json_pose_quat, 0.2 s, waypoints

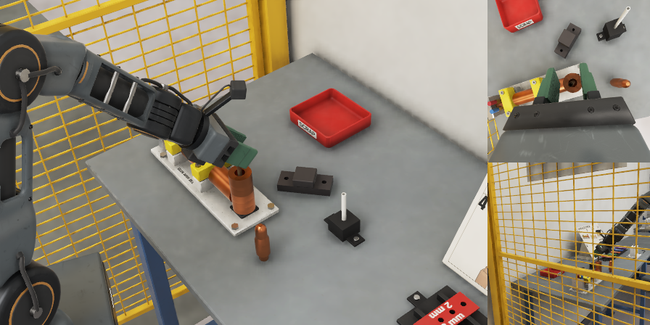R 453 248 149, 70 10 -71, 15 -99 1, 36. Base. Camera 258 -703 956, 15 74 -65, 95 -28 -9
{"arm": {"position": [0.453, 0.248, 0.149], "rotation": [0.024, -0.921, -0.069, -0.382], "gripper": 0.036}, "base": [0.000, 0.000, 0.000]}

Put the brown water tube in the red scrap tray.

{"arm": {"position": [0.454, 0.247, 0.131], "gripper": 0.024}}
